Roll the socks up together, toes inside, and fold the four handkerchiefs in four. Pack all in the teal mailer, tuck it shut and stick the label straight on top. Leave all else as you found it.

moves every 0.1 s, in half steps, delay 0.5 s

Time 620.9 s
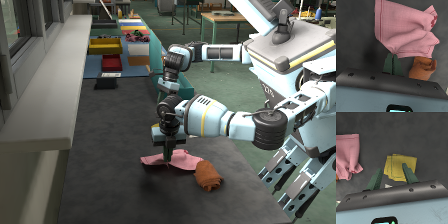C523 R497648596476594476449509586055e536604680 L503657513496599517598500521002e575607471

R511506476484480512500 L511454512504502501500
R511506476482480511500 L511454512504502499500
R511506478482478511500 L511454514504502499500
R511506478482478511500 L511454514504502501500
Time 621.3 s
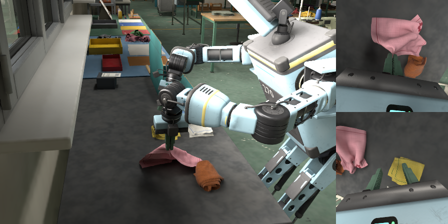C523 R499648591474588461436514575055e538608684 L505647516496598518598500521002e575602470

R513506477482480511500e511514514 L511454512504502501500
R513506477484480512500 L511454512504502501500
R512506479484480512503 L511454512504500501500
R512506479482478511500 L511458512504500499500
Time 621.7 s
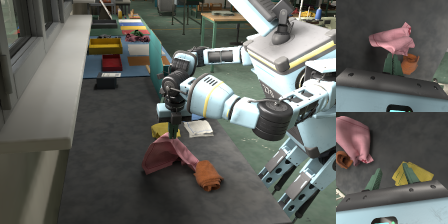C523 R502650586474580446423517562058e540613688 L508637518496598522598500519002e575599470

R512506479482480511500 L508460509
R511508478485482510500 L507466506
R509508478485482510500 L507470506e499480502
R509508478485480510500 L507470506
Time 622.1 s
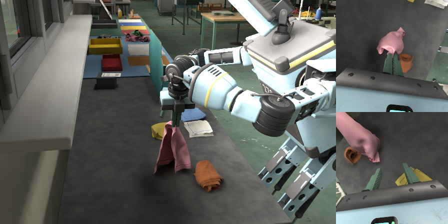C523 R505651581477570433413516547060e542616690 L510627521495597524598500518002e576595469

R509508478485480510500 L507470504
R511508478485482510500 L507470506
R510508480485482510500 L507470506
R510508480485482510500 L505470506
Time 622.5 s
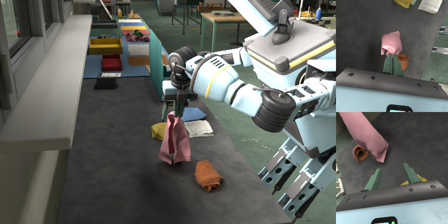C523 R507653576482559422406514532061e544621690 L512619523496597525598500518002e576592470

R511508478485480510500 L505470504
R511508478485480510500 L507470504
R510508480486482513500 L507468504
R509508482486484511500 L507470506
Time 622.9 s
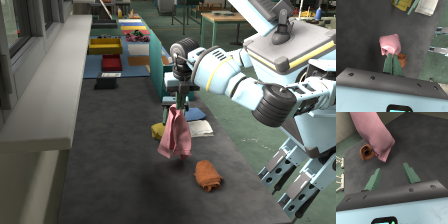C523 R509654571490549413402509516061e545626689 L513613524496597525598500518002e575589470

R505504489490490505500
L502496501
R501500498
hold
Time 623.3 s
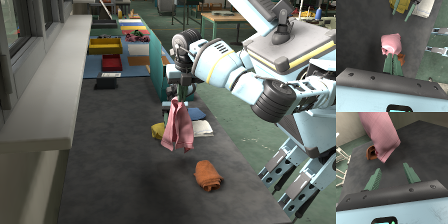C523 R511656567500538407400502501061e547634685 L515606525496597525598500518002e575586471

hold
hold
hold
hold
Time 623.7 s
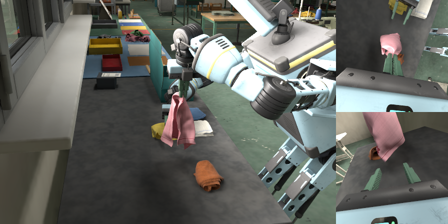C523 R512656565503534406400500497061e548638683 L515604525496597525598500518002e575585472

hold
hold
hold
hold
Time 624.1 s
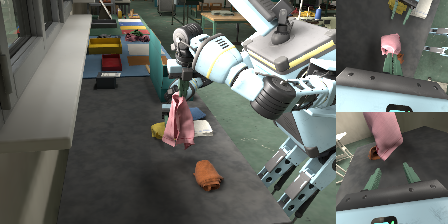C523 R512656565503534406400500497061e548638683 L515604525496597525598500518002e575585472

hold
hold
hold
hold
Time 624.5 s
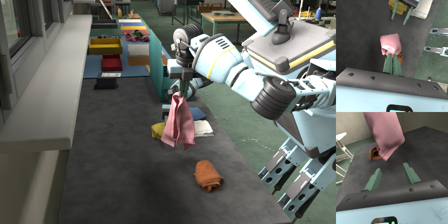C523 R512656565503534406400500497061e548638683 L515604525496597525598500518002e575585472

hold
hold
hold
hold
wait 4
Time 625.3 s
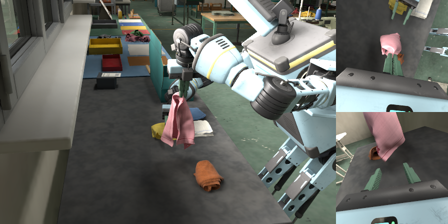C523 R512656565503534406400500497061e548638683 L515604525496597525598500518002e575585472

R500498500500498500497 L499498502501488502500
R502496501 L499496502501474502500
R502494499500500500497 L500496500501470502500e512492489
R501494498498502501497 L500496500499470502500
R500494500 L500496500500468500500
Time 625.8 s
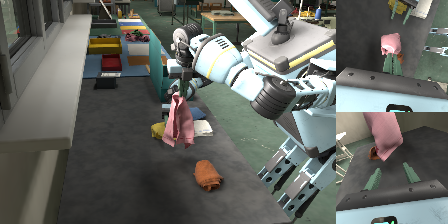C523 R512656565503534406400500497061e548638683 L515604525496597525598500518002e575585472

R502494501 L502496501502468501500
R501494498 L502496501501470502500
R501496498498500499497 L502496499501470502500
R502494499 L501496498499470502500
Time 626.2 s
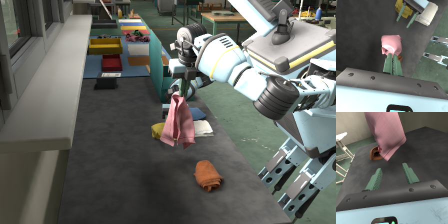C523 R512655565503533406400500497055e548638683 L515603525489596524592501538002e577583470

R502494501 L500496500499470502500
R502494501 L502494501501470502500
R502494499498500499500 L502496501502468501500e507488496
R501494498 L500496500504470499500
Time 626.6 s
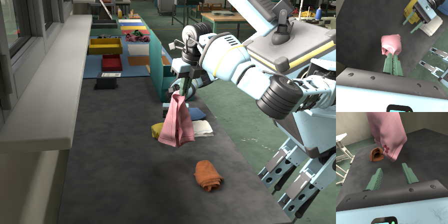C523 R512654565503533406400499497052e548637684 L516603525483596522583502556002e578583469

R501494498498502499500 L500496500507472496500
R502496499 L502498499508470494500
R502494501 L502496499507470496500
R502494501 L502496501509472496500
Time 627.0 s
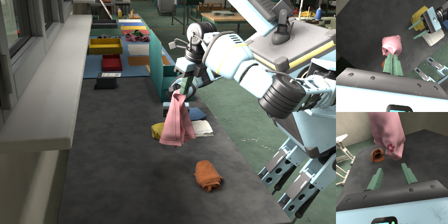C523 R513653565503532405400499497052e548637684 L516602525477596518568502574002e579582468

R500492500498500501500 L500496500509472496500
R501494498 L500496500507470496500
R502494499 L500494500507470496500
R502492499498500499500 L502496501510472495500
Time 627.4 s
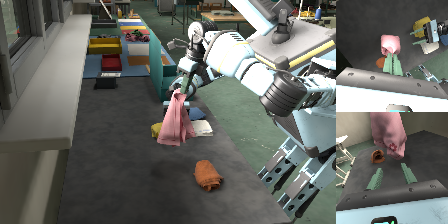C523 R513652564502531405400500498052e548637684 L516601525476595517547496588002e580581467

R502494501 L502496501510472495500
R502494499 L500496500509470496500e505494497
R502494501 L500496500507470496500
R502494501498502499500 L502496501507472496500
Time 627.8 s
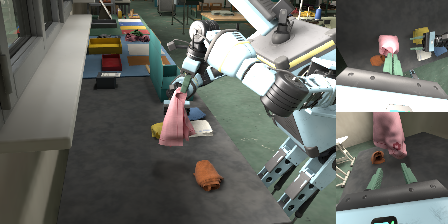C523 R513650564502530405400499498052e548637684 L516600525475595518529490595002e580580467

R500494500 L501496502509472496500
R501494498 L500496500509470496500
R501492498 L500496500510470495500
R502492499498500499500e497492503 L502496501510472495500
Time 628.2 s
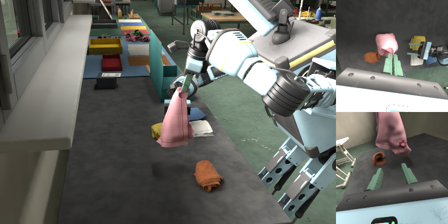C523 R514649564502529404400499498052e548637684 L517599525474595519507482598002e581580467

R502494501 L502496501507472496500
R502496501 L502496501507472496500e507488498
R502496499 L500498500510472495500
R502496499498500501500 L501498498510470495500
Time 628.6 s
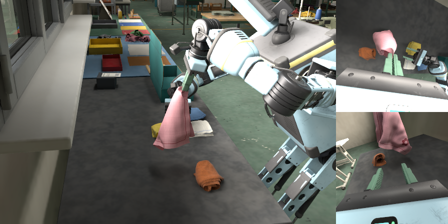C523 R514647564501528404400500499052e548636685 L517598525473594520482475595002e582579466

R502496499 L501498498510470495500
R502496499 L500496500510472495500
L500496500510472495500
R500496500 L502498501508472494500
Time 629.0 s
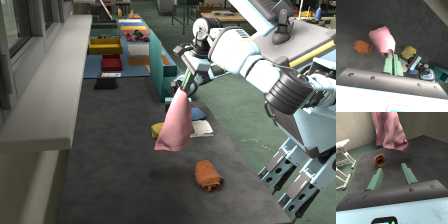C523 R515646564501527404400500499052e547635685 L517597526472594520461470587002e583578466

R502496501 L502498501508472494500
R502496501498502499500 L500498500510472495500
R502496499 L500498500510470495500
R501496498 L502498501510470495500
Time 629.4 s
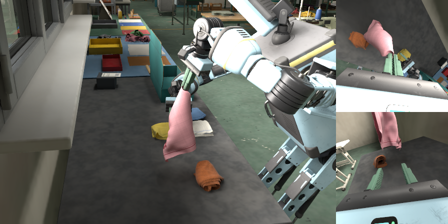C523 R515645564501526404400499499052e548635685 L517597525471594521442466574002e583578465

R501496498 L502496501510472495500
R502496501 L500496500510472495500
R502496501498500499500 L500498500510472495500
R502496501 L500498500508472494500e504492499
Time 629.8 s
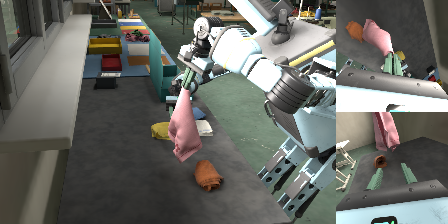C523 R515645564500526403400500500052e548635686 L517596525471593521428464559002e583577465

R502496499 L500498500508472494500
L500496500510472495500
R500496500 L500496500509472496500
L500498500505482497500
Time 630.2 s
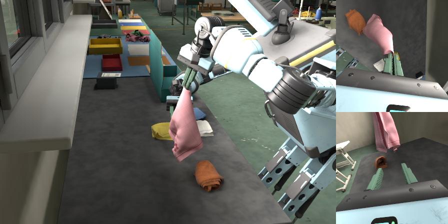C523 R516644563500525403400500500052e548635686 L518596526470593521415464539002e584577465

hold
hold
hold
hold
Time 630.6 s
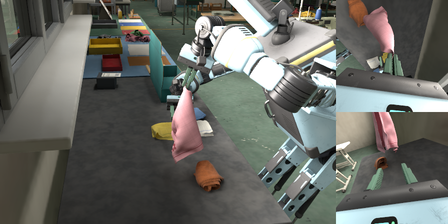C523 R516643563500525403400500500052e547635686 L518595526469593521407466515002e585576465

hold
hold
hold
hold
